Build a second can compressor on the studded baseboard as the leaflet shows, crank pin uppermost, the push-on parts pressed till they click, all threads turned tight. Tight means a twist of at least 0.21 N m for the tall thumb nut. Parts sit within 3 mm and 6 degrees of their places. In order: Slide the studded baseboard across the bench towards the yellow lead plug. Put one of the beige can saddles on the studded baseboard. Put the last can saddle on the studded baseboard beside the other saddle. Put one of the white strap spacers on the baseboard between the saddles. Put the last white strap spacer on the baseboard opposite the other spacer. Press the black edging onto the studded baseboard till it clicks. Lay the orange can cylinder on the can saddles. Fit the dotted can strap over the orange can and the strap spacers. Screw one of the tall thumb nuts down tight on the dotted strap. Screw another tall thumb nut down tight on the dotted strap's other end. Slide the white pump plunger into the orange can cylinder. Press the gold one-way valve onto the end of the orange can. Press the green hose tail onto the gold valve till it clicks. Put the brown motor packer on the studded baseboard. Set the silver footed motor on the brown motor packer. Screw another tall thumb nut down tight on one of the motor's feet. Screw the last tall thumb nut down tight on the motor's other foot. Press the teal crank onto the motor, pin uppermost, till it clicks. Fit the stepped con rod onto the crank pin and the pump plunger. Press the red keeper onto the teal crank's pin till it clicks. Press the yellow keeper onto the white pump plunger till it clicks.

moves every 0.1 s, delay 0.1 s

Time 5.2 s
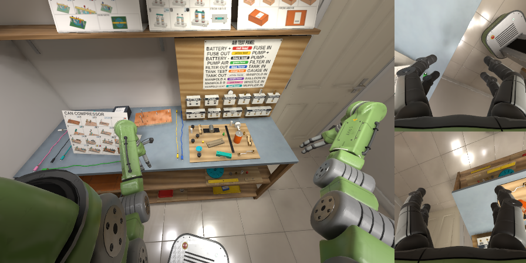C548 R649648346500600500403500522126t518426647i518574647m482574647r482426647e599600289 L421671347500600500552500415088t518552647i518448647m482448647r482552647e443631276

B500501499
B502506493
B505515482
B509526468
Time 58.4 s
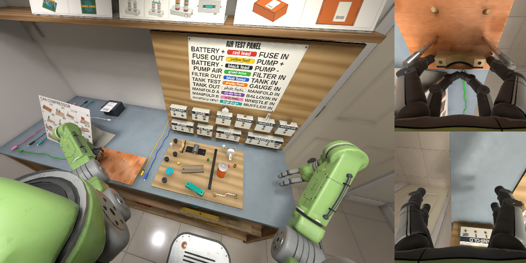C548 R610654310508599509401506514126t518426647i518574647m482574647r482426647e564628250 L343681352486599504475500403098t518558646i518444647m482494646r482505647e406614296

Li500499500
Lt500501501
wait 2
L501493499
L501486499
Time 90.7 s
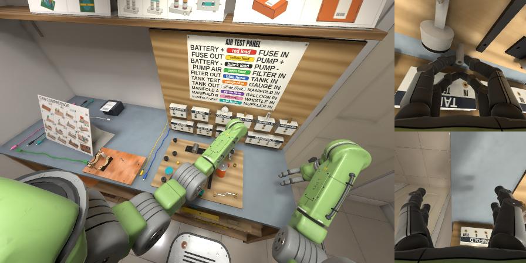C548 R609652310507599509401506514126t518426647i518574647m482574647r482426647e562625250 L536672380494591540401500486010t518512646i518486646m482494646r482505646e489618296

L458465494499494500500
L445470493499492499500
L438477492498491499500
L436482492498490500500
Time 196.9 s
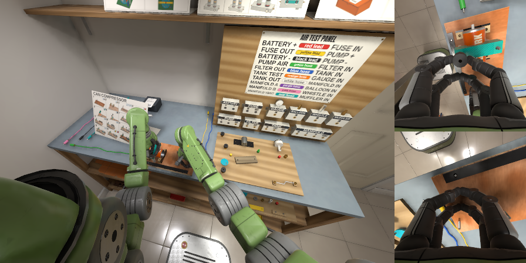C548 R483680347499600500413499549000t519496645i518505645m482505645r482496645e520621280 L437658351500600500550500587019t519517646i518482646m482495642r482505642e448621279

hold
hold
L500500501500498500500t499480492i501528487m500517491r500483491
L500500501500495500500t500493498i500510497m500506498r500494498
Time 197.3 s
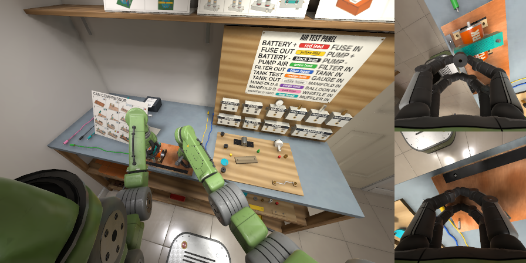C548 R483681347499600500413499549000t519496645i518505645m482505645r482496645e520621280 L436658350500600499561500579019t519517646i518482646m482495642r482505642e447621279

L500500501500491500500t500501500i500499500m500499500r500501500
L501500502500486500500t500501500
L502500504500477500500t500501499i500498499m500499499r500501499
L502500506500468500500t500501500i500498500m500498500r500502500
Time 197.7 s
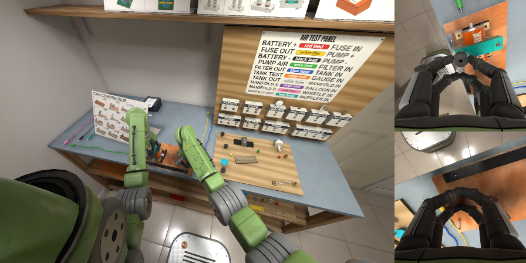C548 R483681347499600500413499549000t519496645i518505645m482505645r482496645e520621280 L437658350500600500550500586024t519520647i518481647m482493643r482507643e447620279

L501500507500459500500t500504499i500495500m500492501r500508501
L501500508500452500500t500505499i500494500m500488502r500513502
L500501508500449500500t500503500i500496500m500488503r500513503
L498500508500448500500t500500501i500499500m500491502e499494505
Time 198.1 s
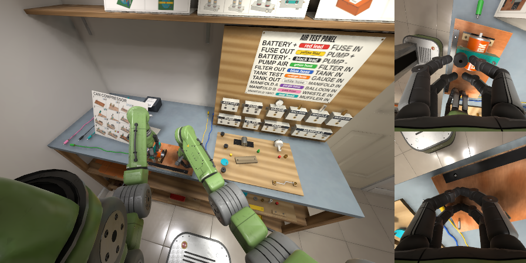C548 R483681347499600500413499549000t519496645i518505645m482505645r482496645e521621280 L437658353500600500496500600032t519524646i518476647m482486644r482513644e448616280

L496500508500448500500t500499500i500501500m500495502r500505502e498498506
L495501507500448500500t500499500m500497501r500503501e498499506
L495501506500448500500i500501500e498498505
L494500505500450500500e498500504
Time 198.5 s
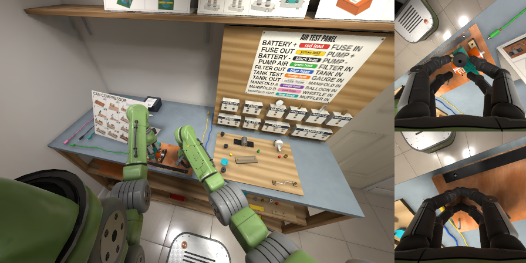C548 R483680347499600500413499549000t519496645i518505645m482505645r482496645e520621280 L436657356500600500428500569033t519524647i518475647m482477646r482522646e447614283

L495499503500460500500r500501500e498499503
L496500502500472500500
L498500501500485500500
hold
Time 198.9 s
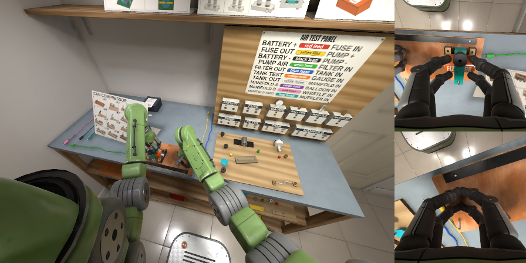C548 R483681347499600500413499549000t519496645i518505645m482505645r482496645e521621280 L434658357500600500401500517032t519524647i518476647m482477646r482524646e446614284

hold
hold
Lt500494500i500506500m500505500r500495500
Lt500489500i500511500m500510500r500489500
Lt500493498i500509497m500509497r500491497
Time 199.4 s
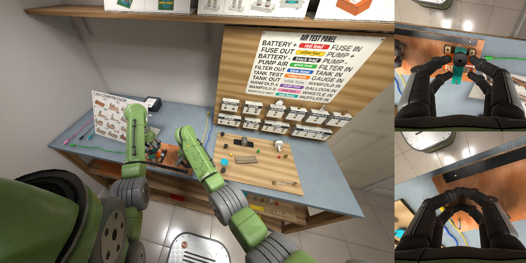C548 R483681347499600500413499549000t519496645i518505645m482505645r482496645e521621280 L433658357501600500401500513030t519523647i518477647m482477646r482523646e446613284

Lt500486493i500522490m500520491r500480491
Lt500477488i500534482m500529484r500471484
Lt500475487i500536480m500526485r500474485
L500500501t499474488i500538480m500522488r500478488
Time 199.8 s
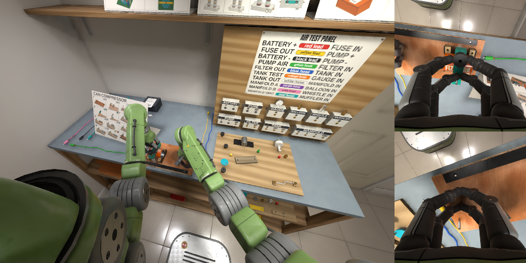C548 R483681347499600500413499549000t519496645i518505645m482505645r482496645e520621280 L433658357501600500401501513021t519518646i518481646m482495641r482506641e446614284

hold
hold
L501500501500506501500
L502500501500513501500
L503500500500519500500
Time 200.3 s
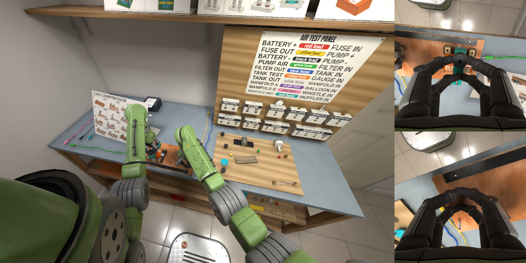C548 R483681348499600500413499549000t519496645i518505645m482505645r482496645e521621281 L434658357500600500402500518020t519517646i518481646m482495641r482505641e446614284

L504500501500524500500
L505500501500527500500
L506500500500528500500
L505500500500529500500
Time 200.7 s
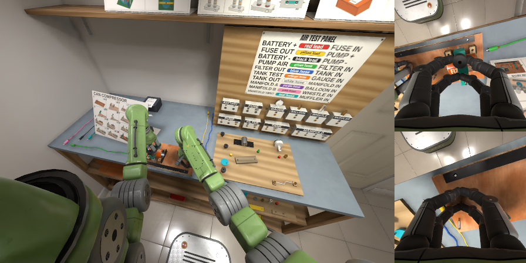C548 R483681348499600500413499549000t519496645i518505645m482505645r482496645e521621281 L435658356500600500413500549019t519517646i518482646m482495641r482505641e447615284

L505500500500529500500
L506499500500529500500
L506500499500528499500
L505500500500522499500
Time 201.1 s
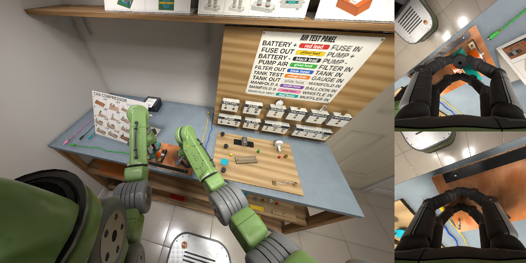C548 R483681348499600500413499549000t519496645i518505645m482505645r482496645e521621281 L436658355500600500439500579019t520517646i518483646m482495641r482505641e447617283

L504500500500515500500
L503500500500511500500
L503500499500510500500
Re501506498 L502500499500510500500e501497498
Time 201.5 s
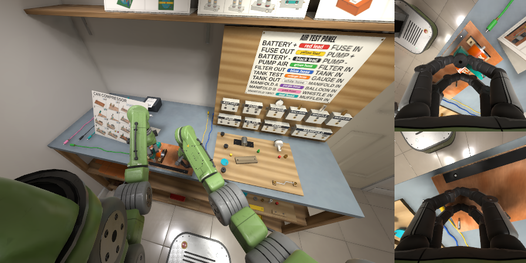C548 R483681348499600500413499549000t519496645i518505645m482505645r482496645e521621280 L437658355500600500456500590019t520517646i518482646m482495641r482505641e447619282

L502500499500510500500
L502500499499510500500
L502500499499511500500
L502500499500511500500
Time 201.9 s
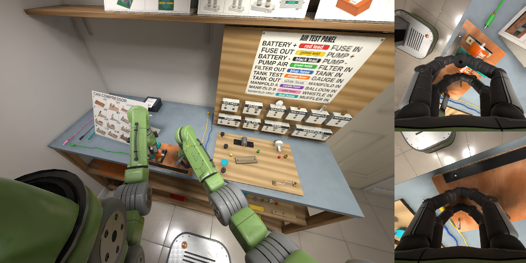C548 R483681347499600500413499549000t519496645i518505645m482505645r482496645e521621280 L437658354500600500468500595019t520518646i518482646m482495641r482505641e448618282

L502500499500511500500
L502500499500510500500
L502500499500510500500t498474487i501536480r500478487
L501500499500510500500i501536480
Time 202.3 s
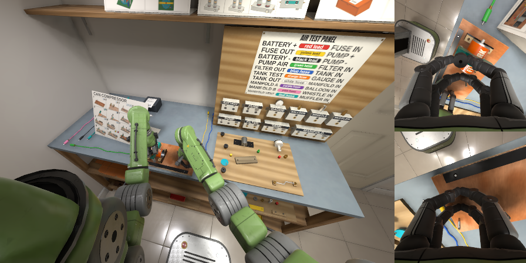C548 R483681347499600500413499549000t519496645i518505645m482505645r482496645e521621280 L437658354500600500481500598019t520518646i518482646m482495641r482505641e448619281

L501500499500511500500i501536480
Re501506498 L501500498500511500500i502536480e500497498
L500500500500500500500i502536480e500499499
Li502536480e500501501
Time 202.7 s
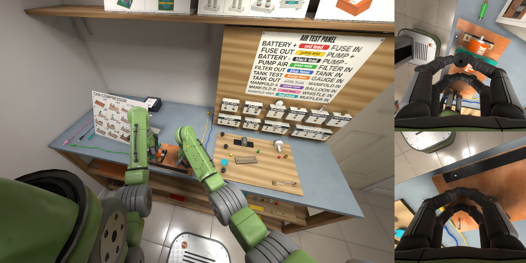C548 R483681347499600500413499549000t519496645i518505645m482505645r482496645e521622280 L437658353500600501493499600019t520518646i518482646m482495641r482505641e448620281

L500500501i502536480m500522487
Li502536480
Li502536480
Lt499476489i502533483m500520489r500480489
Lt499489496i501516494m500509496r500491496
Lt500501500i500500501m500501500r500499500
Li500499500m500499500r500501500
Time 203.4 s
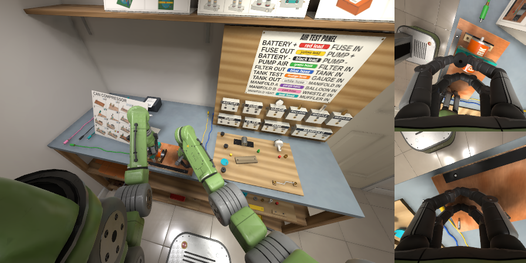C548 R483680347499600500413499549000t519496645i518505645m482505645r482496645e520622280 L437658353500600501488499599020t520518646i518482646m482495642r482505642e447619281

Lt500501500i500499500m500499500r500501500
Lt500501499i500499499m500498499r500501499
L501500501500500500500t500503499i500497499m500497499r500503499
Lt499508500i500492500m500486503r500513503
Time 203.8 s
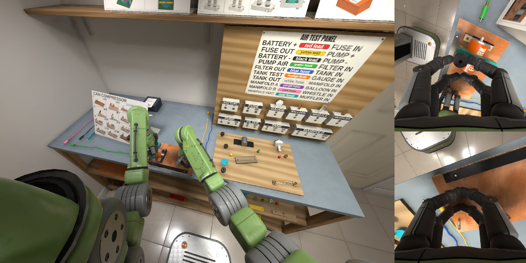C548 R483680347499600500413499549000t519496645i518505645m482505645r482496645e521622280 L437658353500600501489499599025t520521646i518479646m482492642r482508642e447619281

Lm500485504r500516504
Lt499503501i500497501m500486504r500514504
Lm500492502r500508502
R503502497 L502493500500497500500m500495501r500504501
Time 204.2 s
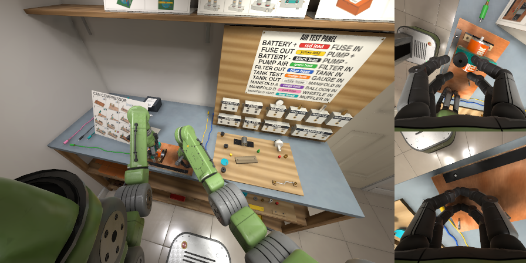C548 R483680347499600500413499549000t519496645i518505645m482505645r482496645e520622280 L437657353500600501489499599038t519527647i518473647m482477646r482523646e448619281

R503487498 L506484501500493500500
R510468500501500499500r500535475 L514484502500484500500r500502501
R522453501t500526484i500463474 L523490501500474500500r500501500
R537455498501500499500e506490500 L528496500500467500500r500501500e507494503
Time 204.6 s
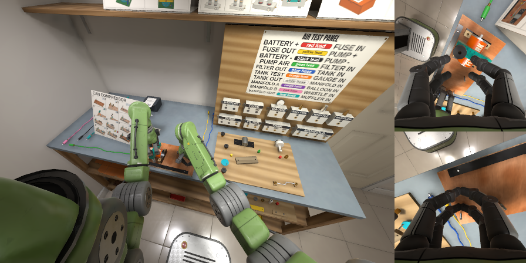C548 R486672346500600501413500549000t518496645i518506646m482505645r482496645e522620278 L441653353500600501472500596037t519527647i518474647m482474646r482526647e449615279

R550464495501499499500e509495501 L530499501500465499500e507498504
R558476493501499499500e513501498 L530500502500465499500e507500505
R561482492501500499500e514503496 L529501501499465499500e508498503
R562487491502500498500t500525484i500464475m500466477r500534476e514505495 L529502500499464500500e508499503
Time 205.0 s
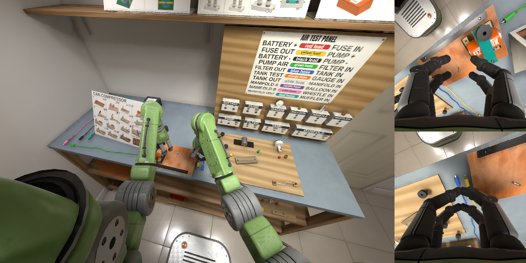C548 R506659345501600502413500548000t518497646i518506646m482505645r482496645e530620276 L453653355500600500429500570037t519527647i518474647m482474646r482526647e452613281

R562489489t500518489i500472483m500474485r500525484e514505494 L529501499500464500500e508501502
R562492486502499499500t500512493i500481490m500484491r500516490 L529501497500464500500e508502501
R563493485t500504497i500491496m500493496r500506496 L529501496500465499500
R563494483501500498500t500500499i500498499m500500499r500500499 L530501496500464499500e508500501
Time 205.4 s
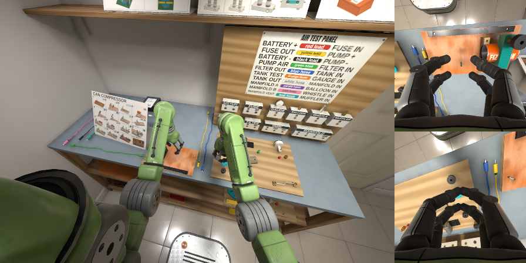C548 R531655341502600506412499548000t518495646i518506646m482506645r482495645e540624269 L465654354500600500403500525037t519527647i518474647m482474646r482527647e455614281

R563495482501500497500 L529502495500464500500
R561496482i500498499e511500490 L529502495500465500500e509501501
R561497481501499498500 L528503494500465499500e509503501
R561498478e510503491 L528503494500464499500e508502500
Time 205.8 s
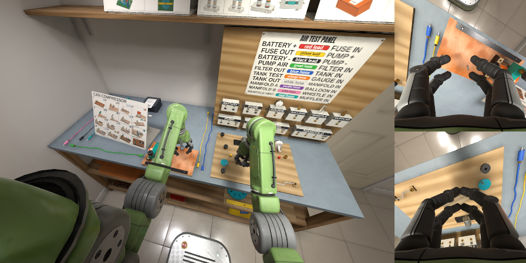C548 R557653335504600508412500548000t518494646i518507646m482508645r482494645e549624261 L477655353500600500403500474037t519527647i518474647m482474646r482527647e458613281

R560498476501500498500 L528503493500464500500e509500500
R559499475501500498500 L528503491500465500500e509500500
R557499474501500498500 L528504490500465500500e509502499
R548500476 L527504490500465499500e508500498
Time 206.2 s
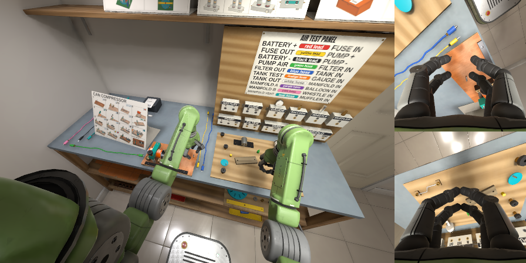C548 R582653325505599510412500547000t518494646i518507646m482508645r482494645e555625255 L489657350500600500429500430037t519527647i518474647m482474646r482527647e462614281

R538500479m500497500 L527504489500464499500e508501498
R522500486500500499500r500503500 L527504488500464500500e508500498
R508500494m500497499r500503499 L527504488500464500500e509500498
L526504487500465499500e508501498
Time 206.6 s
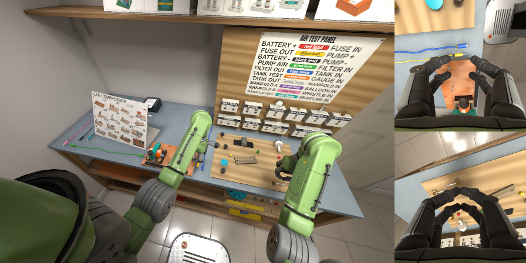C548 R595653318506599511412500547000t518494646i518507646m482507646r482494646e559626251 L501659346500600500474500403037t519527647i518474647m482474646r482527647e465614280

R499499499500500499500 L525505486500465499500e508501497
R499499499 L525505485500464500500e508502497
L525505484500464500500e508501497
Re500501501 L525506483500465500500e507499496
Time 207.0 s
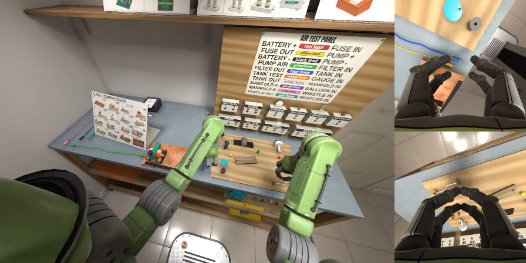C548 R595653318507599511412501547000t518494646i518507646m482507645r482494645e559626251 L512661340500600500526500403037t519527647i518474647m482474646r482527647e469614279

L524506483500465499500e507501496
L523507482501465499500e507502495
Re500501501 L522507482501465500500e507500495
Rm500497499r500503499 L518508484500470500500e506499496
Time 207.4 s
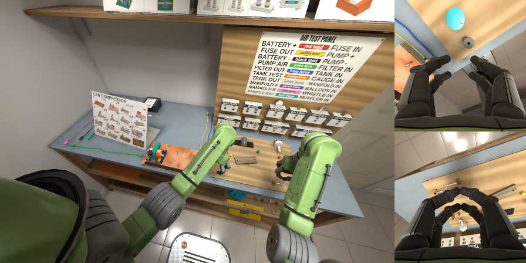C548 R595653318507599511412501547000t518494646i518507646m482507645r482494645e559626251 L523664333500600500570501428037t519527647i518474647m482474646r482527647e472615276

L514509488500478499500
L508506492500487499500
L502503496
L499500499
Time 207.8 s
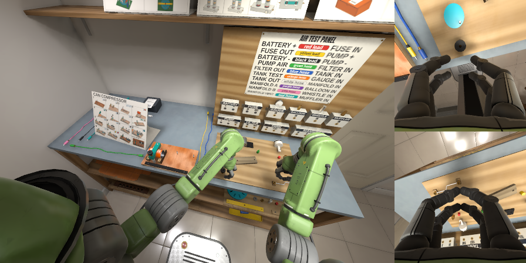C548 R595653318507599511412501547000t518494646i518507646m482507645r482494646e559626251 L528667329500600500587500451037t519527647i518474647m482474646r482527647e474615275

hold
hold
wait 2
Ri500497499r500504499 L498499498
hold
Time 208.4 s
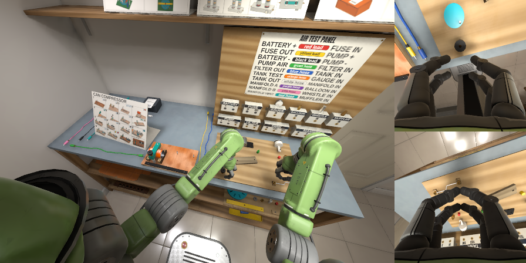C548 R595653318507599511412501547000t518494646i518507646m482507645r482494646e559626251 L528667329500600500587500451037t519527647i518474647m482474646r482527647e474615275

Rm500496499 L498499498
hold
hold
L502508505
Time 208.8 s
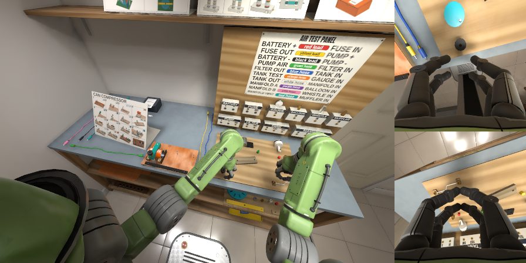C548 R595653318507599511412501547000t518494646i518507646m482507646r482494646e559626251 L528667329500600500587500451037t519527647i518474647m482474646r482527647e474615275

Rt500503499 L505516510
L505522510
L503522506
L500518502
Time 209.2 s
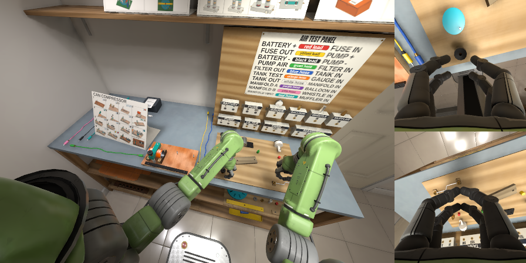C548 R595653318507599511412501547000t518494646i518507646m482507646r482494646e559626251 L530674332500600500587500451037t519527647i518474647m482474646r482527647e476617277

L499513499
L499507498
hold
L499499500
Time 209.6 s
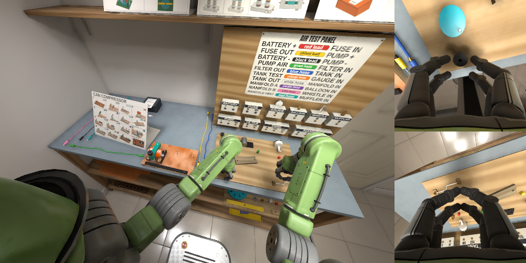C548 R595653318507599511412501547000t518494646i518507646m482507646r482494646e559626251 L530679333500600500587500450037t519527647i518474647m482474646r482527647e476619277

hold
hold
hold
Lt500495500i500506500m500504500r500495500
hold
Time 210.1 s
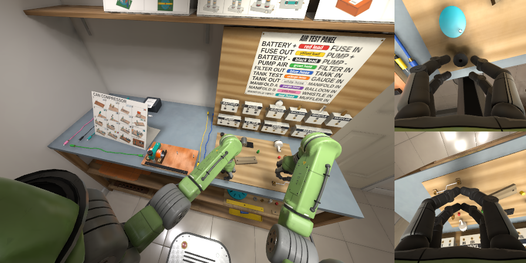C548 R595653318507599511412501547000t518494646i518507646m482507646r482494646e559626251 L530679333500600500587500450036t519526647i518474647m482474646r482526647e476619277

Lt500494500i500506500m500504500r500495500
Lt500495500i500506500m500504500r500495500
Lt500494500i500506500m500504500r500495500
Lt500500499i500501499m500504500r500495500
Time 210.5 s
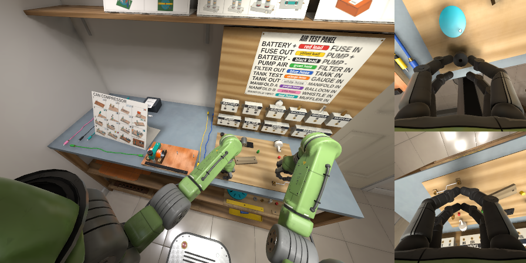C548 R595653318507599511412501547000t518494646i518507646m482507646r482494646e559626251 L530679333500600500587500451024t519520647i518480648m482479646r482520647e476619277

Lt500500499m500504500r500495500
Lm500504500r500495500
Lm500504500r500495500
Lm500504500r500495500
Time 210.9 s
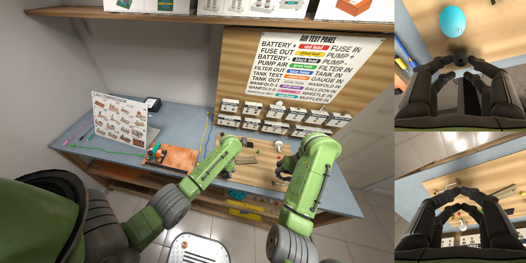C548 R595653318507599511412501547000t518494646i518507646m482507646r482494646e559626251 L530679333500600500587500451025t519521647i518479647m482484646r482514647e476619277

Lm500504500r500495500
Rm500497499 Lm500504500r500495500
Lm500504500r500495500
Lm500505500r500495500
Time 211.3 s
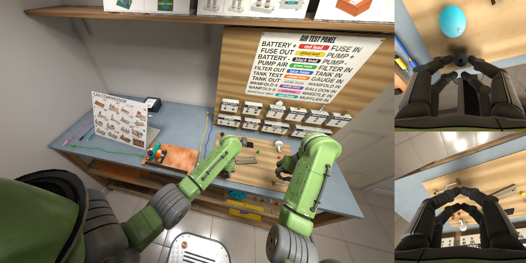C548 R595653318507599511412501547000t518494646i518507646m482507646r482494646e559626251 L530679333500600500587500451025t519521647i518479647m482488646r482509647e476619277

Lm500505500
Li500501500m500505500
Lm500501500r500498499
Lt500495499i500508498m500506497r500492496
